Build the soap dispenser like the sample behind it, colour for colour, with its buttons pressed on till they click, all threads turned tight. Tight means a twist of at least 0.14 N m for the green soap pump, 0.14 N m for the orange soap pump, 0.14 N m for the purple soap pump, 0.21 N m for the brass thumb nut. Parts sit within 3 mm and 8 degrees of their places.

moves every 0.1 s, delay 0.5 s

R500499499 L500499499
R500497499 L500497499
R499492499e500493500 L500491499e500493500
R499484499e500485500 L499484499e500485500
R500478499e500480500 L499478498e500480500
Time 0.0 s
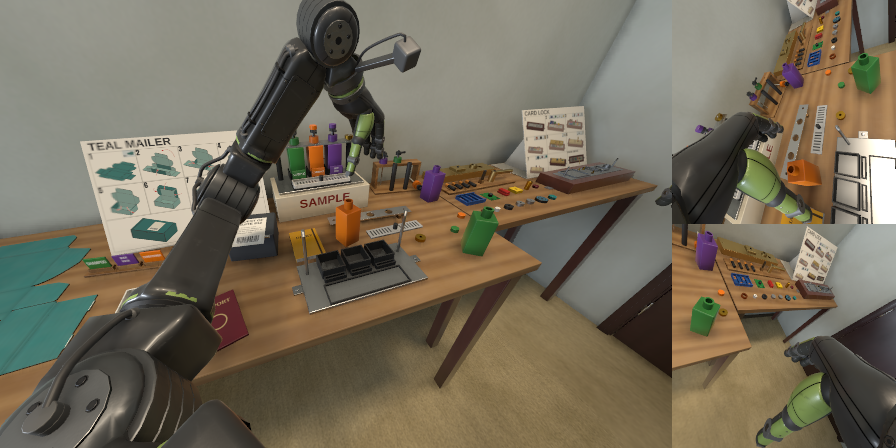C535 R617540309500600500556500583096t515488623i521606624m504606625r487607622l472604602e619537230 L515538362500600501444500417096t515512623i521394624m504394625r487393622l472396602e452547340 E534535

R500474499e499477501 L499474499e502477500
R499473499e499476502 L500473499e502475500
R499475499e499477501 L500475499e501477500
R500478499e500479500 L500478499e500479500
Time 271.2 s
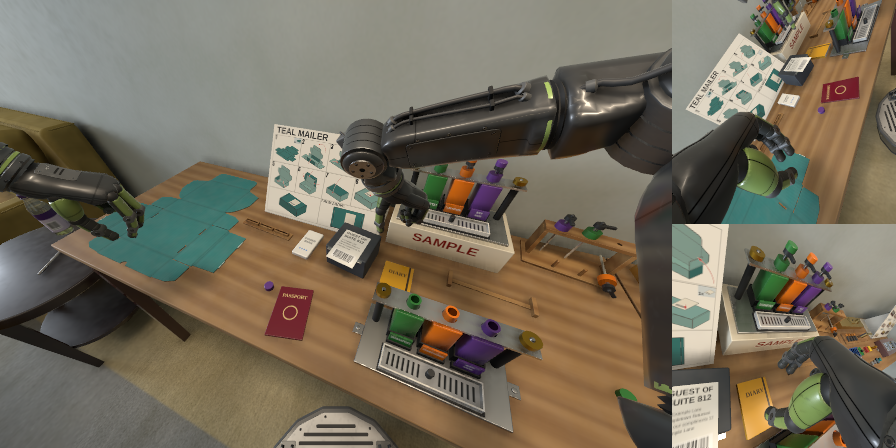C544 R533585341499600500591501541053t514512624i524580625m506581625r490541566l479539559e576514298 L401573323500600501412501453014t515468624i523439626m507439625r490460566l479461559e367552246 E500543

R559498508500503500500e535507480 L501499499
R559499508500503500500e533509480
R559500508500503499500e530510481
R560500508501503499500e527512482
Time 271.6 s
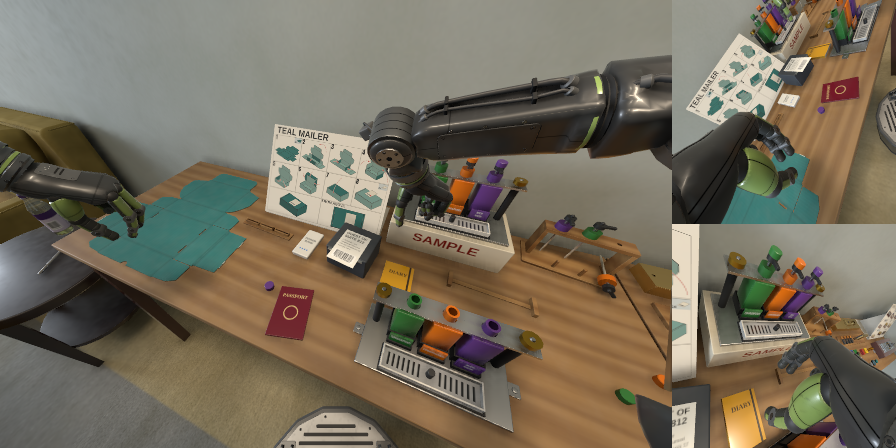C544 R547581343499600500592501538053t514512624i524580625m506581625r490541566l479539559e586514293 L401573323500600501412501453014t515468624i523439626m507439625r490460566l479461559e368552246 E500543

R560500508501504500500e526515482
R559501508500504500500e524521485
R559502508500503499500
R559502508500503499500e517519489
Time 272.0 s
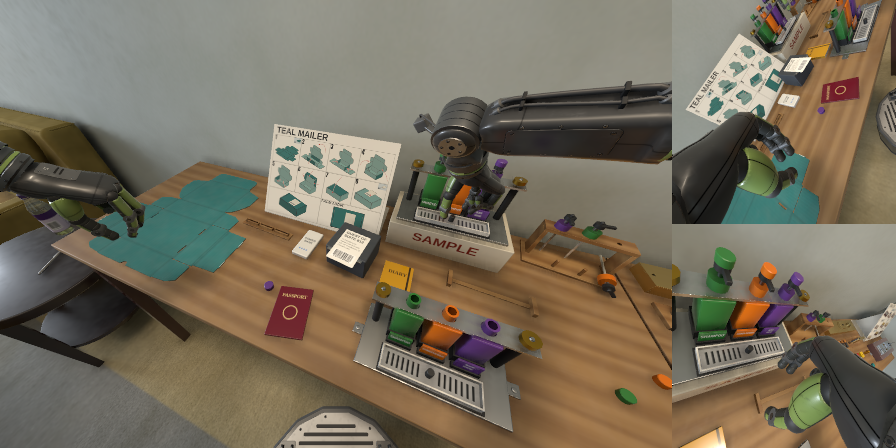C544 R572580346499600500594501534053t514512624i524580625m506581625r490541566l479539559e602516284 L401573323500600501412501453014t515468624i523439626m507439625r490460566l479461559e367552246 E500543

R559503508501503500500e514517491
R559504508501503500500e511516493
R559504508501503499500e508517497
R558505508500503499500 L500499499
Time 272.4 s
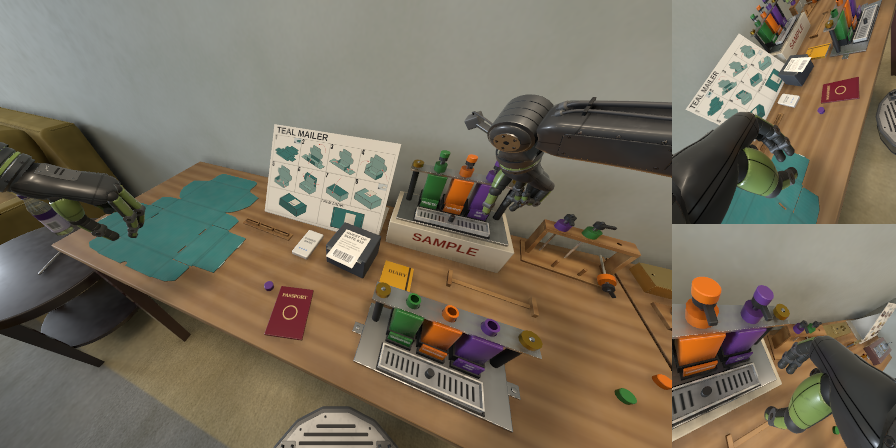C544 R598581350499600500596501529053t514512624i524580625m506581625r490541566l479539559e613524277 L401573323500600501412501453014t515468624i523439626m507439625r490460566l479461559e367552246 E500543

R555507507500503500500
R549509507501503500500
R534511505501502499500
R519510503501501499500
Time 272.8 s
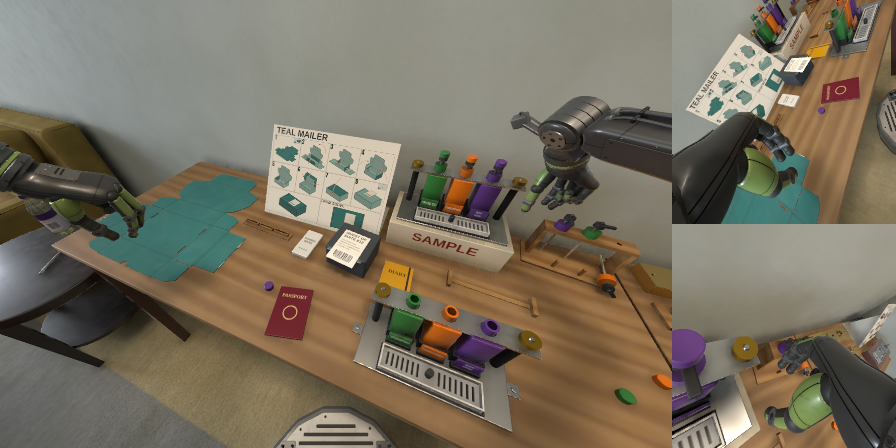C544 R624583354499600500597501525053t514512624i524580625m506581625r490541566l479539559e619531273 L401573323500600501412501453014t515468624i523439626m507439625r490460566l479461559e367552246 E500543

R507505502
R501500501
hold
hold
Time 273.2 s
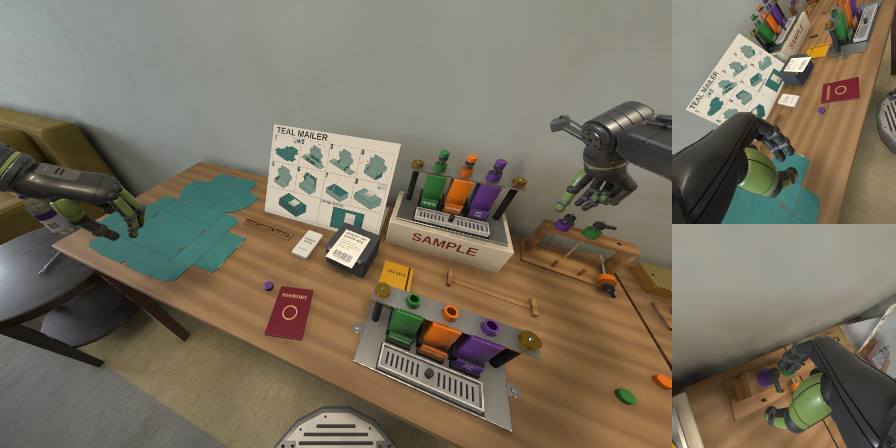C544 R649586357499600499598501520053t514512624i524580625m506581625r490541566l479539559e620537275 L400573323500600501412501453014t515468624i523439626m507439625r490460566l479461559e367552246 E500543

hold
hold
R499499499
R498499499
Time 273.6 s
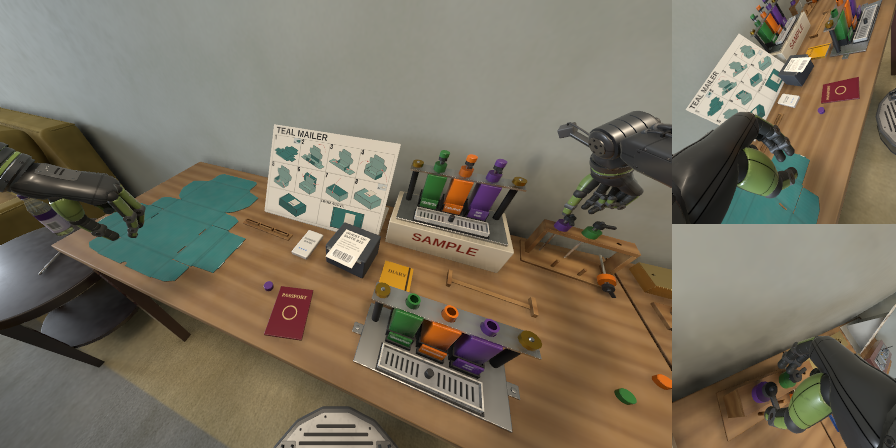C544 R654589358500600500598501519053t514512624i524580625m506581625r490541566l479539559e619539276 L400573323500600501412500453014t515468624i523439626m507439625r490460566l479461559e367552246 E500543

hold
hold
hold
R501506499t501506500i500495500m500495500
R502514499500500499500
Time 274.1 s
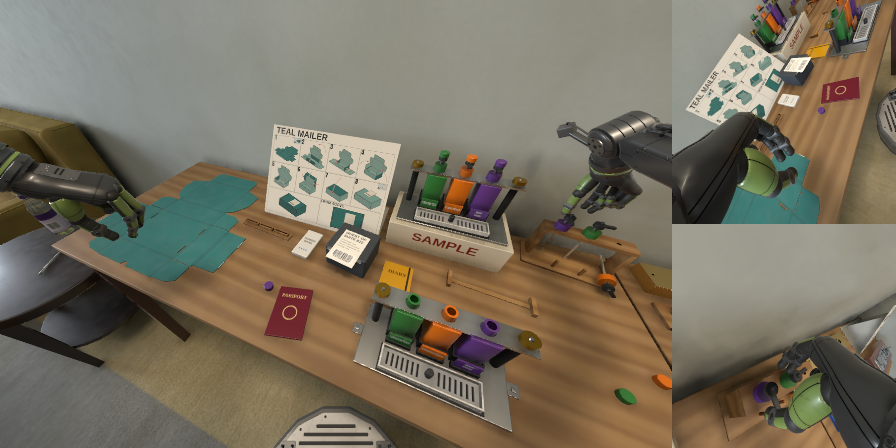C544 R654589358500600500598500519053t514512624i524580625m506581625r490541566l479539559e619539276 L400573323500600501412501453014t515468624i523439626m507439625r490460566l479461559e367552246 E500543

R501521499t500505500i500495500m500495500
R500523499t500504500i500495500m500495500e500506502
R500521499t500504500i500495500m500495500e500506502
R500516499t500504500i500495500m500495500e500506502
R500509499t500504500i500495500m500495500e500504501
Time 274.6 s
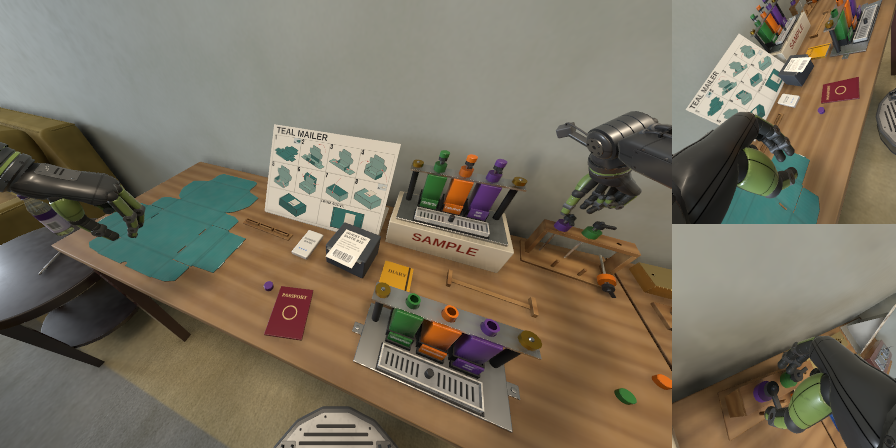C544 R654590358500600500598500519051t515514625i524579626m506580626r490541566l479539559e619539276 L400573323500600501412501453014t515468624i523439626m507439625r490460566l479461559e367552246 E500543

Rt500504500i500494500m500495500e499499501
Rt500505500i500494500m500495500
Rt500505500i500494500m500495500
Rt500501500i500499500m500494500
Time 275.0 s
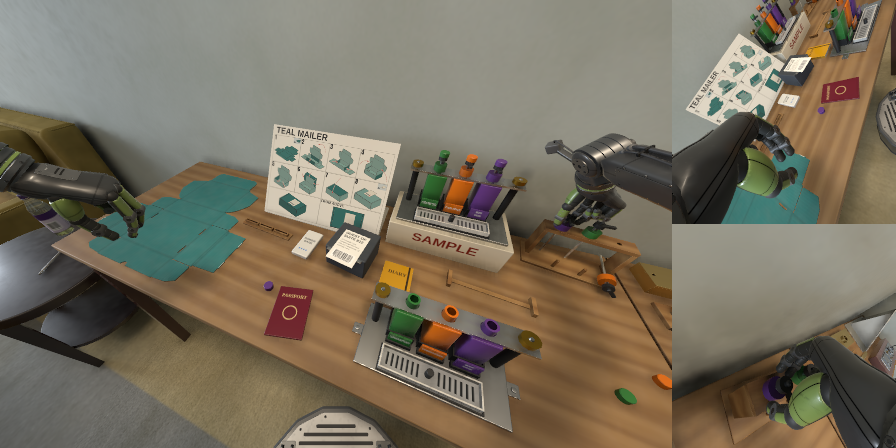C544 R654600358501600500598499519037t515520625i524572626m506573625r490541566l479539559e620542277 L400573323500600501412500453014t515468624i523439626m507439625r490460566l479461559e367552246 E500543

Rt501511497i499495498m500496498r500500499
Rt502522493i498490496m499492495r500500497l500500498
Rt503531489i498486495m499488494
R500497499t502529490r500500497l501500497
